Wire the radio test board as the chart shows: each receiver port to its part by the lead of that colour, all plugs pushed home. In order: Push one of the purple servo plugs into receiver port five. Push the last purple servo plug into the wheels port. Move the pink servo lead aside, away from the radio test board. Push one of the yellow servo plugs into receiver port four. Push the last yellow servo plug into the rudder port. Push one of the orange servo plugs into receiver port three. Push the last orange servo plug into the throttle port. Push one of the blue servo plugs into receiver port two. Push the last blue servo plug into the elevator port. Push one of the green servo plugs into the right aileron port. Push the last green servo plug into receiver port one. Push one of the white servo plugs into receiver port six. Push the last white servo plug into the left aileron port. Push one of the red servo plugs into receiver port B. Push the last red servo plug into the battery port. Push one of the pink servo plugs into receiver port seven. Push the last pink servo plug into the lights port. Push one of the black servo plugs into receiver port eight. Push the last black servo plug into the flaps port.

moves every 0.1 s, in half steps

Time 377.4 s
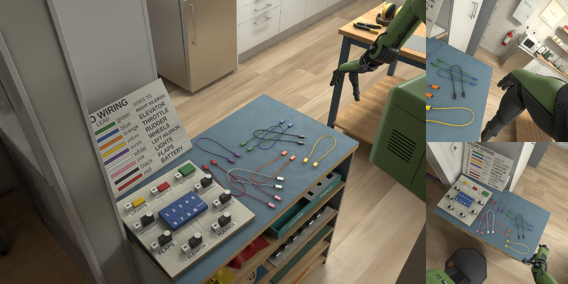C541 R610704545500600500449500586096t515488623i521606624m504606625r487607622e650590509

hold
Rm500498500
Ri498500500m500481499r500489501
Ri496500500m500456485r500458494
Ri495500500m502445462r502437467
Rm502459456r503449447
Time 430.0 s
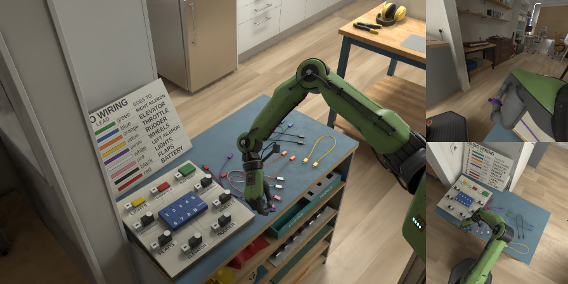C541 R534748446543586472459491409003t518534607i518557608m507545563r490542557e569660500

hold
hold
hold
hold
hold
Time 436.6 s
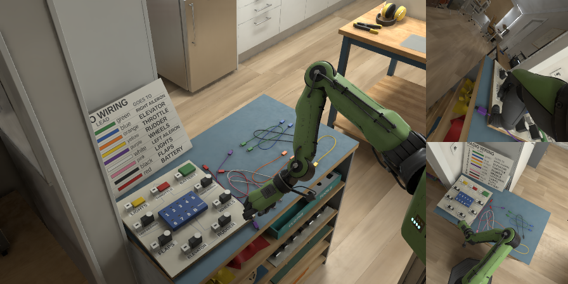C541 R522754445470595512416479451011t518529607i518565608m507543574r490540566e578668508

Rt500500501i500501503
Rt500494508i498509511
Rt501482516i497524517
Rt501467516i498533513
Rt500469509i500526505m500500501
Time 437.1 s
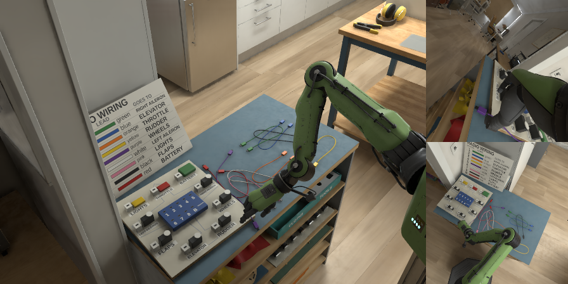C541 R522754445470595512416479451051t519504625i514595626m507543574r490540566e578668508

Rt497478500
Rt497490497i501507498
hold
Ri500503499
hold
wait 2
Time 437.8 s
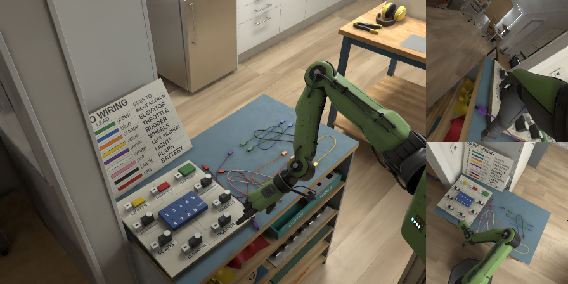C541 R522754445470595511416479451072t515488623i515606624m507543575r490540566e578668508

hold
hold
R502490498500498508500t500510502i500490502
R504482497503494514500t500519502i500482502
R503482495511488512500i500484501
R501492494520480506500t500513500i500488500
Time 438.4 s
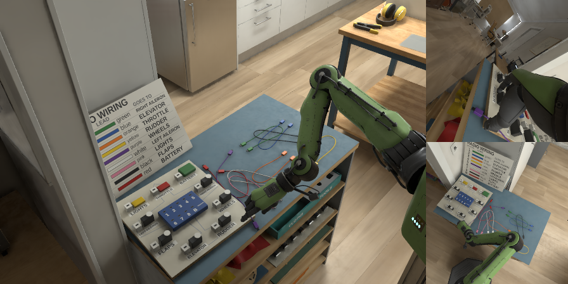C541 R522751445462592514420476445046t516505625i515588625m507543575r490540566e583674511

R491502487516472501500t500512500i500489500
R485510485509468494500t500514500i500488500
R481514485498470490500t500512500i500488500
R479514488491472485500t500510500i500488500
R482512489484476483500t500508500i500488500
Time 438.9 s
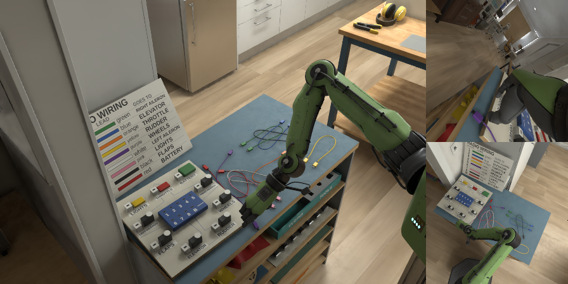C541 R518753441466594506436482425020t515522625i515570626m507543575r490540566e578667508

R484508493482478481500t500509500i500494500
R489504498482480479500t500503500i500495500
R494500503482482479500t500504500
R497496507481484477500t500503499i500495499m500500499
R500494512481486475500t500502500i500499500m499500500
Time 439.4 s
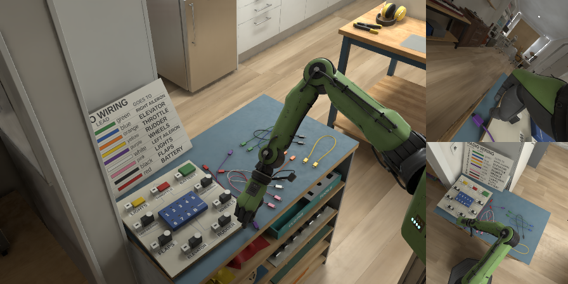C541 R517754441485598486445480419008t516530624i515562625m507543574r490540566e576664506

R503490518481486473500
R508488521480488471500
R509484525482494469500
R509484527485498466500
R507488525490506467500
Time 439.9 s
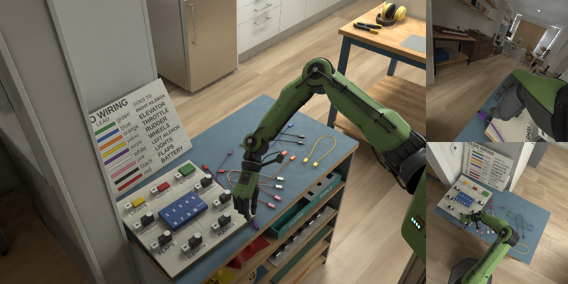C541 R520751446512595470445481418009t515530625i516563626m506543574r490540566e575664505

R504492522492512469500
R500496518494518471500
R497498515497522472500
R496500513495524473500
R496502511493526475500
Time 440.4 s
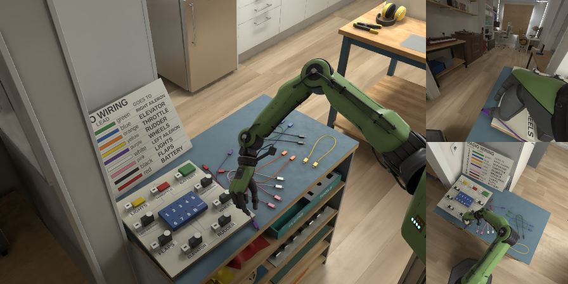C541 R520750450529587461428493431009t515530625i516563626m506543574r490540566e574664505

R496504511493528477500
R498506513492526479500
R502510510493524483500
R503514507493520487500
R503512504497512493500
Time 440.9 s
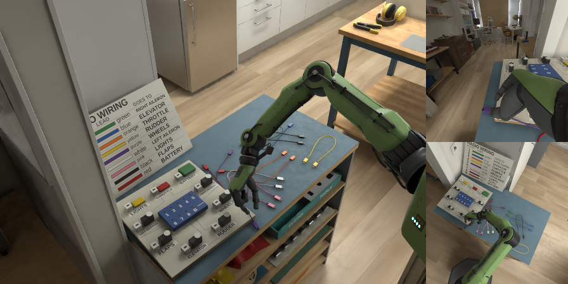C541 R520751452533580449416501446009t515530625i516563626m506543574r490540566e576667507

hold
hold
hold
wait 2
R500502500
R500510498e500510500
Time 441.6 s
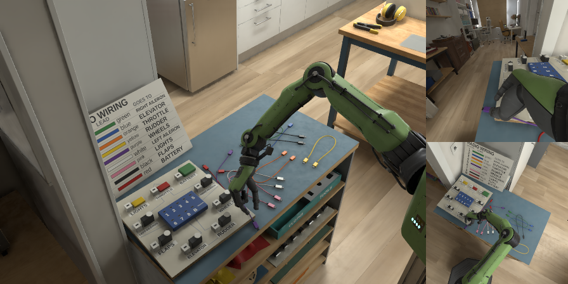C541 R520752452533579448415502448009t515530625i516563626m506543574r490540566e577668507

R500518498e500518500
R500514498
R500504500
hold
hold
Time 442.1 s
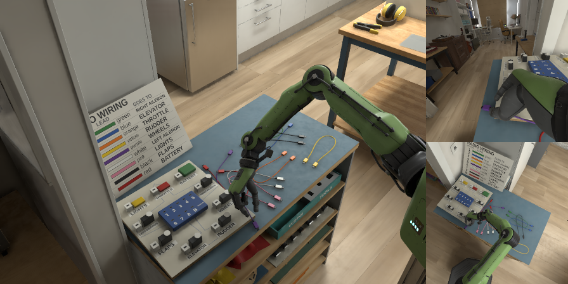C541 R520755452533579448415502448009t515530625i516563626m506543574r490540566e577671507

hold
R500502498
R504508489504500501500
R508514480508498500500
R510518478510498500500
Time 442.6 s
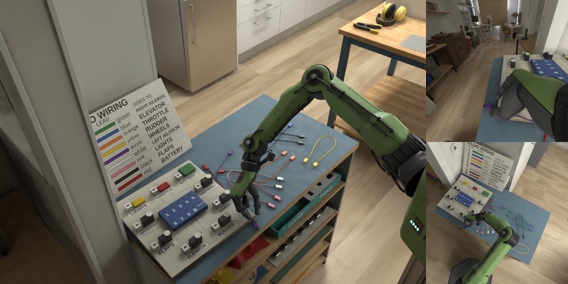C541 R522757450533581452415503447009t515530625i516563626m506543574r490540566e576670506

R508520480511500502500
R508522486509504502500
R505520493507504505500
R504516497505504503500
R504512497505504503500
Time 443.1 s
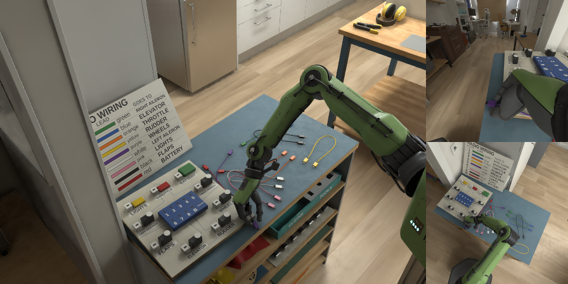C541 R523762448530585456413505450009t515530625i516563626m506543574r490540566e574669505

R502508498
hold
hold
Rt500505500i500495500
Ri500494500
Rt499506500i500494500
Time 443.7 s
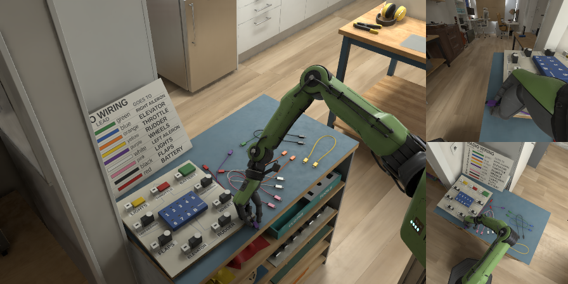C541 R523762447529585457413504451004t516533625i516560626m506543574r490540566e574670505

Rt500506500i501493500
Rt500505498i501494498m500500499
Rt501510496i502489495m501500497r500501498
Rt501514494i502485493r500500497
Rt501510497i501491497m500500497
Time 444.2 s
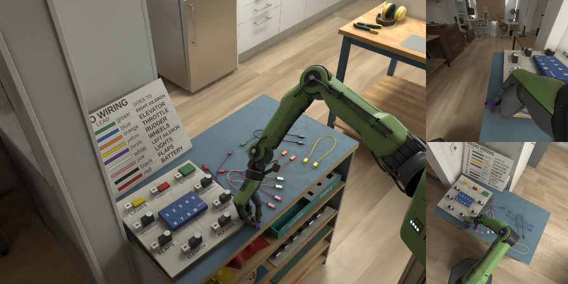C541 R523762447529585457413505451001t515534624i516557625m507543572r490541564e574670506

R500498500t501506498i501495498m500500497r500500497
R500494500498498498500m500500497r500500497
R498490500496498499500m500500497
R498484502493496497500m500500497r500501498
R498478502493494495500
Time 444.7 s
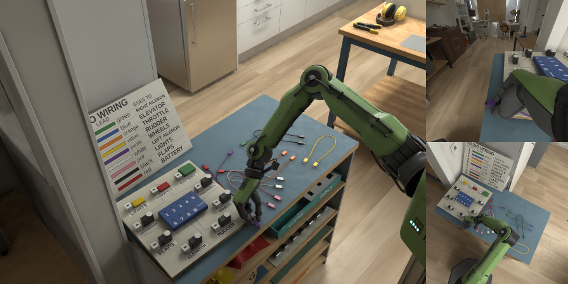C541 R523760448531584455414504449002t515534624i516558625m506544568r490541560e575670506

R498472502493492493500
R498470500493492493500
R498480500493494497500
R500492500
hold
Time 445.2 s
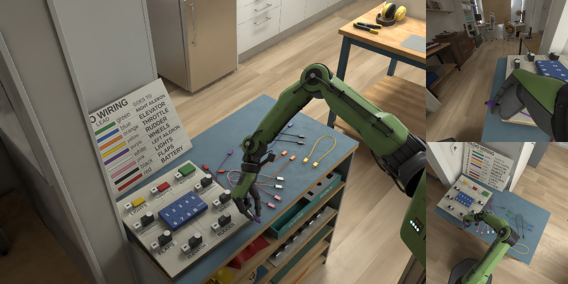C541 R523755448536580452417504445002t515534624i516558625m506544567r490541559e574668505

hold
R487472505498494502500t502508498i501492498m500501499r500501499
R474446511497486507500t502512497i501489497m500501498r500501498
R459436518501482516500i502488496m500501497
R454444523507484525500t501513496i502486495r500501498
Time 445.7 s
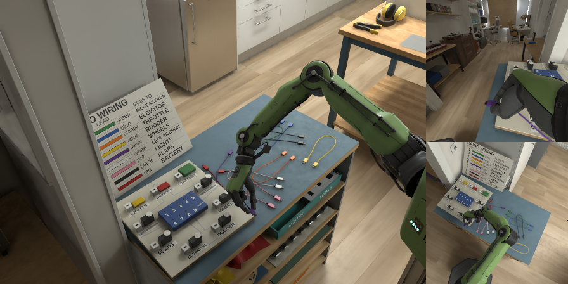C541 R519748450536581454420501440002t516535624i516558626m507545565r490542558e574665504

R448458526510488533500t501511497i502488496m500500498
R448474526515492534500
R450486524517498533500r500500499
R451492522517500533500
R451496522519500533500
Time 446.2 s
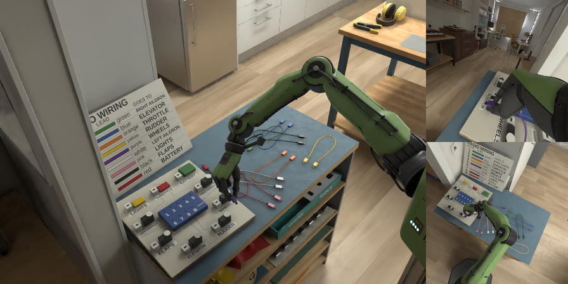C541 R504741457512594467427486433002t516535624i516558626m507545563r490543556e573661503

R453498521521502533500
R455500519523504532500
R456500517522504530500
R458500514526504528500
R460500514528506527500
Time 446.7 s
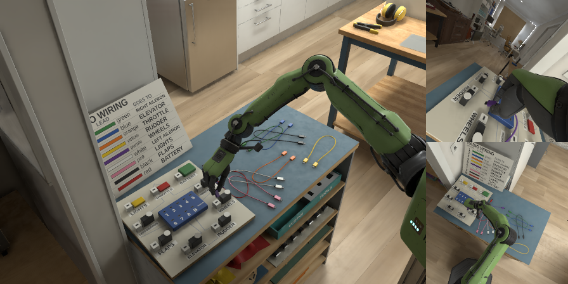C541 R492740463485598487430481431002t516535624i516558626m507545563r490543556e573659501

R462502514529506525500
R465502511531506523500
R467504510532506520500
R467504510534506518500
R469506510534506516500
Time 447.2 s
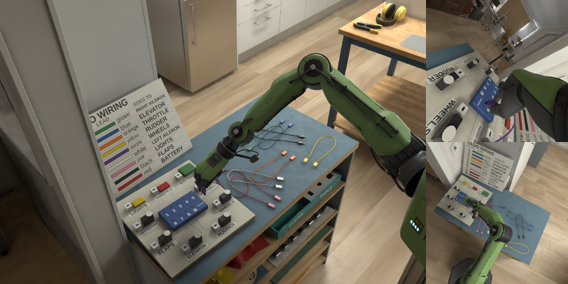C541 R483741467468594512430486430002t516535624i516558626m507545563r490543556e568654496

R469510508536506515500
R469514508536506515500
R469518508535506514500
R469526510531510512500
R471530510523512512500
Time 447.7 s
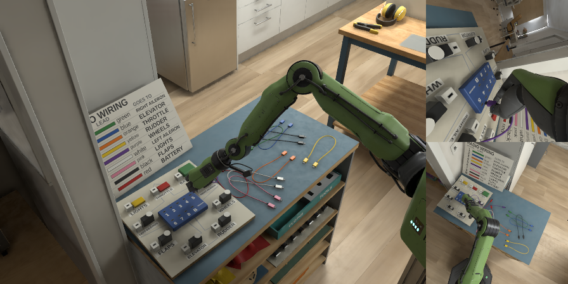C541 R474744471458581542427498431002t516535624i516558626m507545563r490543556e557651483

R481522506514508508500
R492508502t501512496
hold
hold
hold
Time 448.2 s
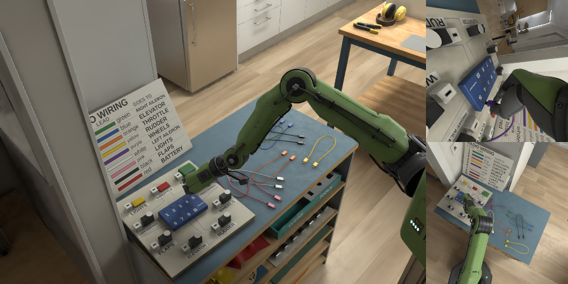C541 R471747472457575550424500435001t516535624i516558626m507545563r490543556e553653478

hold
R500500498
hold
R500500498
hold
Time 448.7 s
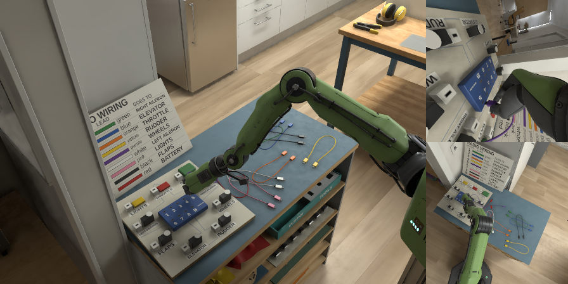C541 R471747472457575550424500435001t516535624i516558626m507545563r490543556e553653478

hold
hold
hold
hold
hold
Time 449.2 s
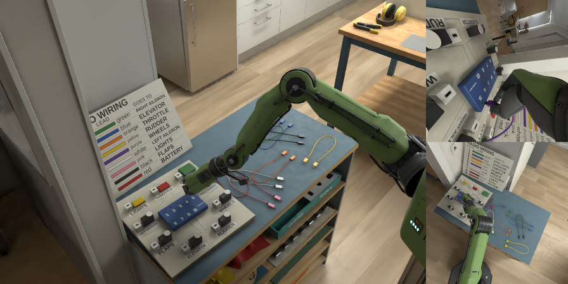C541 R471747472457575550424501435001t516535624i516558626m507545563r490543556e553653477

hold
R502502498502498498500
R502506498504496497500
R500508500504496497500
R498508500504498497500
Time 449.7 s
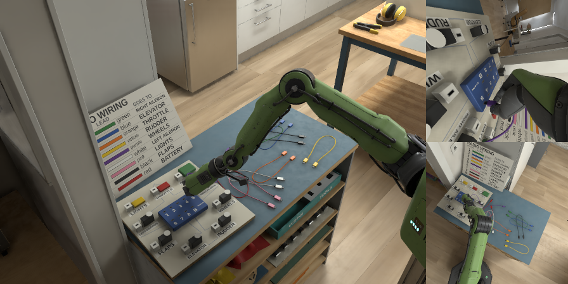C541 R471748472458575551425503433001t516535624i516558626m507545563r490543556e552653477

R498508500
R500506500
R500504500500500498500
hold
hold
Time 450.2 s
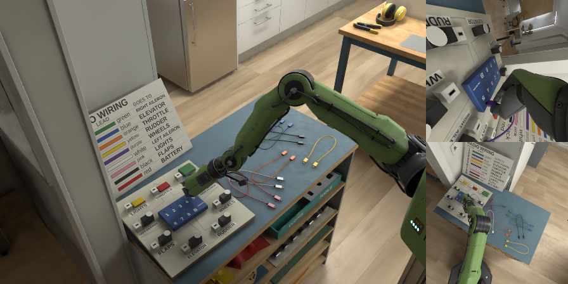C541 R471749472458575551426504433001t515535624i516558626m507545563r490543556e552654476

hold
R502506500t502517494i503482493
R502508500500502500500t503521492i504478491
R502512500t504523490i505475488
R502514502t505526489i506473487
R502516502502500498500t505528487i506470484
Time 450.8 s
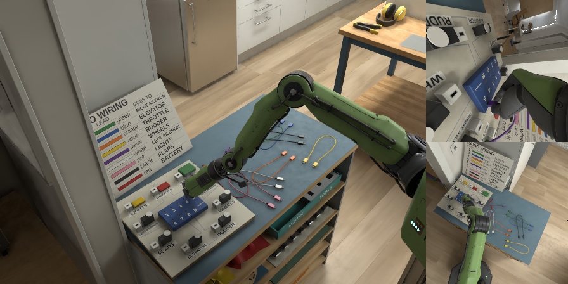C541 R471750472459575552425504434000t514536624i516558626m507545563r490543556e551654475

R502516502
R502514502
Ri506471485
R502508502500500498500
hold
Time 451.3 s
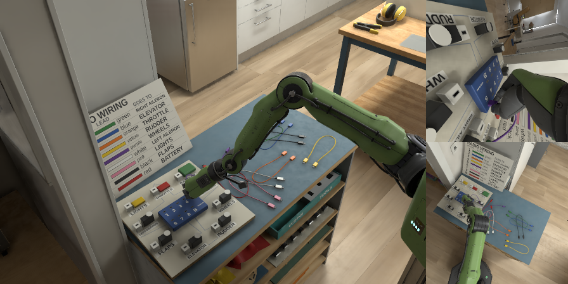C541 R471751472459574553425505434000t514537624i516558625m507545563r490543556e550655474

R498502500500500500500
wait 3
R498500500
hold
hold
R500502500
R500500500
hold
hold
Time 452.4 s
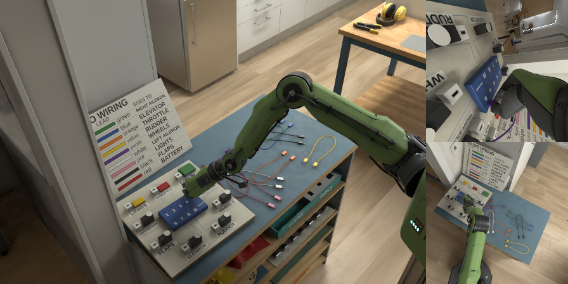C541 R471751472459575552425505434000t515536624i516558625m507545563r490543556e550654475

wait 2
Rt503516494i503483493
Rt500502500i500498500
Rt500499500i500501500
Rt500498500i500503500
Rt500497499i500503499
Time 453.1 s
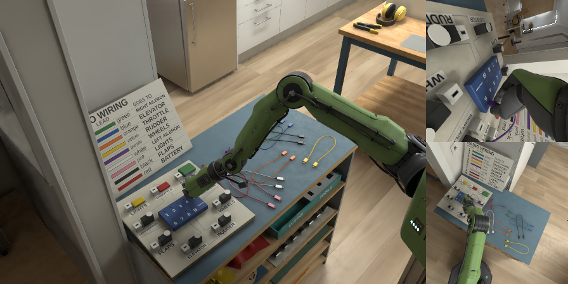C541 R471751472459575552425505434004t515534624i516560626m507545563r490543556e550655475

Ri499503500
Rt500498500
Rm500499504r500499504
R500498500500500500500r500499505
R502494500m500499508r500499505
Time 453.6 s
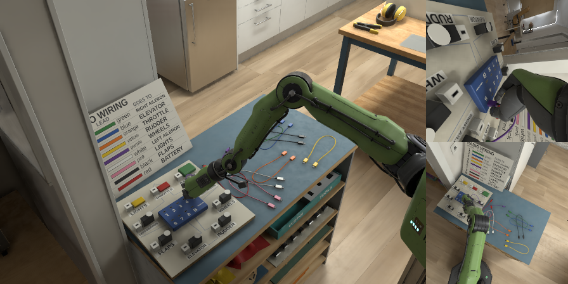C541 R470751472459575552425505434008t515531624i515563626m507544566r490542559e550655475

R506484497498498500500r500499505
R511468492496496503500t500499500r500499505
R514454487495494507500m500500502r500499504
R517446482496492511500m500500502
R515452483496494509500
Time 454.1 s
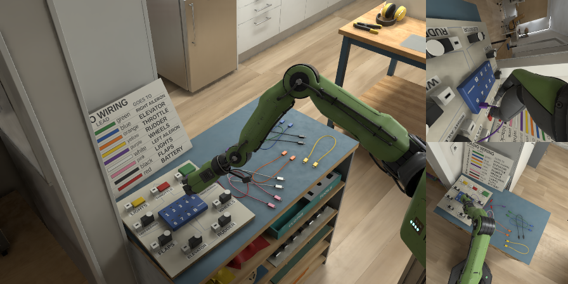C541 R472744470454574549427501431008t515530624i515563626m507543572r490541565e556650481

R508472488m499500502
hold
R500500500500500500500
hold
hold
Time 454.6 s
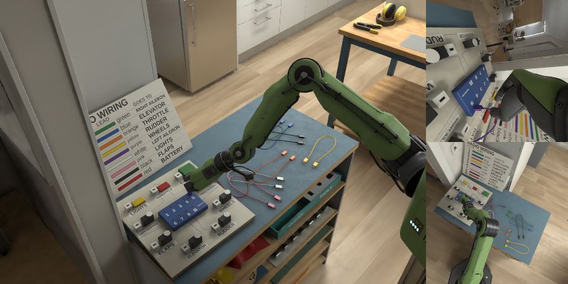C541 R474739468451574547429497430008t515530624i515563626m506543574r490541566e559649483

hold
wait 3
Rt500499501i500502500
Rt500492502i499511502
Rt500477503i499526502
Rt500466500i499535499
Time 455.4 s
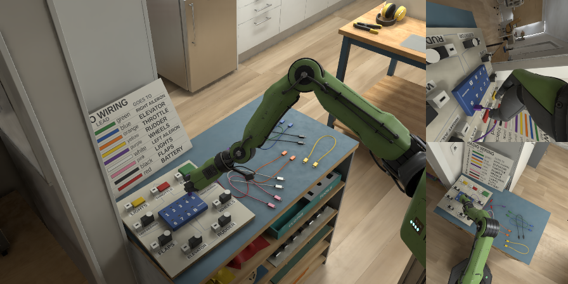C541 R474739468451574547429497430023t515521626i514575628m506543574r490541566e559649483

Rt501467497i501531496
hold
Rt500490497
hold
hold
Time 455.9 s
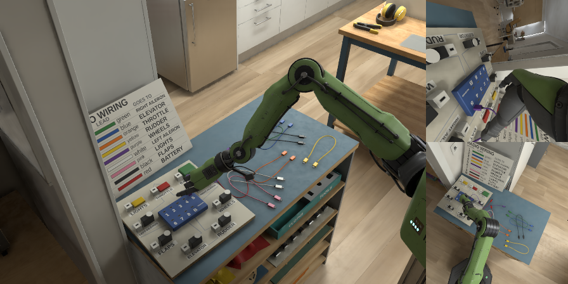C541 R474739468451574547429497430071t515488623i515606624m506543574r490541566e559649483

hold
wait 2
B502500501
B511500506
B526500515
B538501528
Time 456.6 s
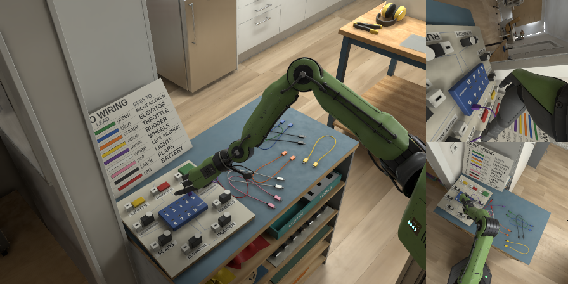C541 R471738468451573547429496430072t515488623i515606624m506543574r490541566e555649482

B541502535
R493506493 B533502530
B518501519
R511492506
hold
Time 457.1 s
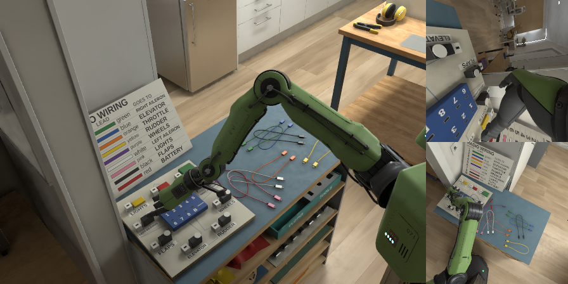C541 R452740449448574543434497425072t515488623i515606624m506543574r490541566e536649471

hold
hold
hold
hold
hold
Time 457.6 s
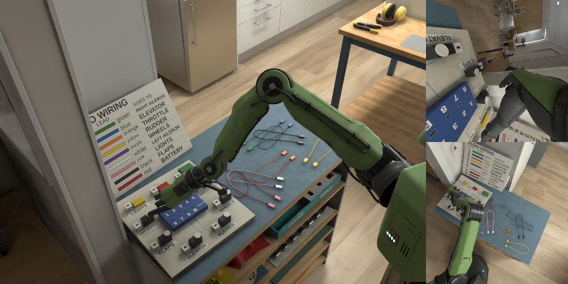C541 R452739451448574543434497425072t515488623i515606624m506543574r490541566e536649472

B500500500
hold
hold
hold
hold
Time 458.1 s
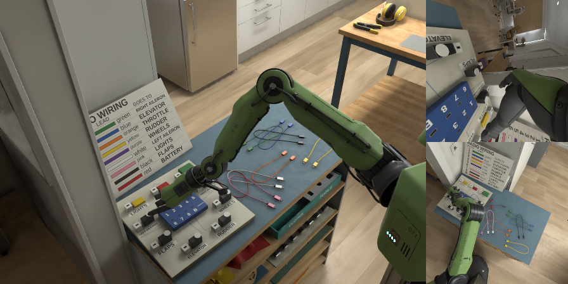C541 R453739451448574543434497425072t515488623i515606624m506543574r490541566e536649472

hold
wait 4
R500496500
R500486500e500486500
R500470500e500470498
R502454500e500456502
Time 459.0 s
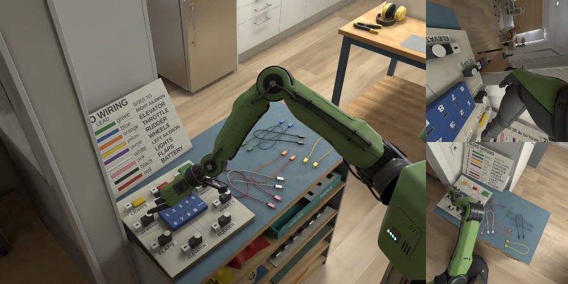C541 R452736451448574543434497425072t515488623i515606624m506543574r490541566e536646472

R502444498e505452507
R502442500e505450507
R500446500e503452506
R500450500e502454502
R500448498e502452502
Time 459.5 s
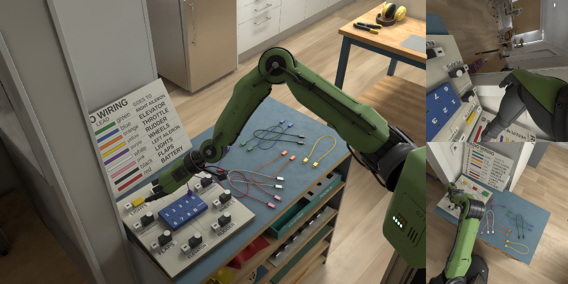C541 R452723451447573542434496425072t515488623i515606624m506543574r490541566e537633472

R502450498e502452502
R502450500e500454502
R502456500e498454498
R500464500e495456493
R500480500e495474493
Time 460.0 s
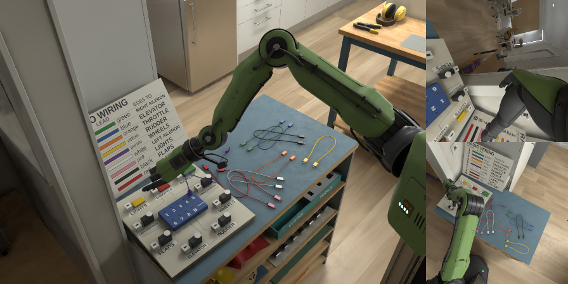C541 R453711451447574543434497425072t515488623i515606624m506543574r490541566e537621472

hold
hold
hold
hold
hold
hold
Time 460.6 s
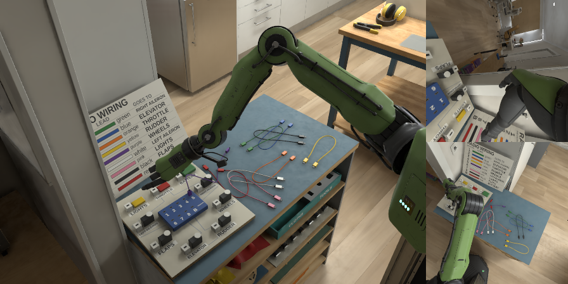C541 R453710451448574543434497425072t515488623i515606624m506543574r490541566e536620472

hold
hold
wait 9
R509504517490496490500t500511502i499489502
R517510533478492480500t500516501i499482498
R521514547469492477500t500516498i500484497
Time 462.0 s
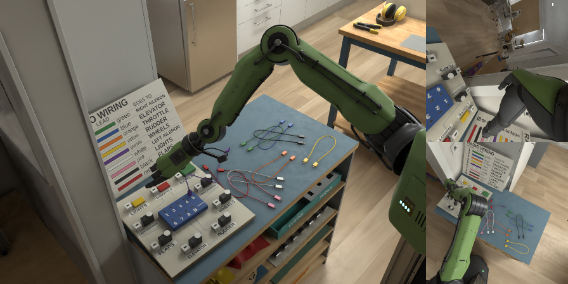C541 R454712453452580536436496424057t515497624i515595625m506543574r490541566e540622478

R523516546468494480500t500512492i500487488
R523516544468496482500t501512484i501488485
R523516542466498482500t501510486i501490488
R524518548466500480500t501511490i502491494
R527518554468502480500t501511496i501491499
